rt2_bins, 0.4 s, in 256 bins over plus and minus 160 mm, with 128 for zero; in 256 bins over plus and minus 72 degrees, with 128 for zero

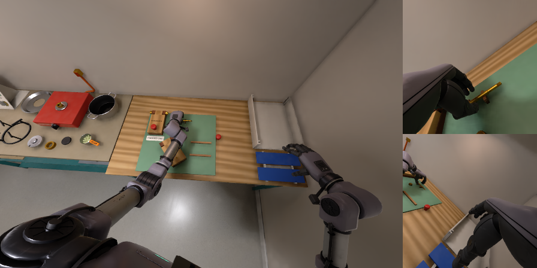R 500 -276 1148, 28 19 -94, 77 54 34, 96, tips 15 -12 123, 26 105 124, 5 106 125, -16 106 122, -40 102 103. L 632 348 905, 29 10 -95, -90 -31 -31, 26, tips 15 -26 124, 22 -67 125, 5 -67 125, -11 -40 66, -27 -37 60. Base. Camera 217 24 1720, 40 17 -90, 38 -92 0

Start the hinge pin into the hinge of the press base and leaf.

0 128 128 128 128 128 128 0 128 128 128 128 128 128 128 128 128 128 128 128 128 128 128 131 129 119 128 128 128 188 128 128 128 128 128 128 128 128 128 128 128 128 128 128 128 128 128 128
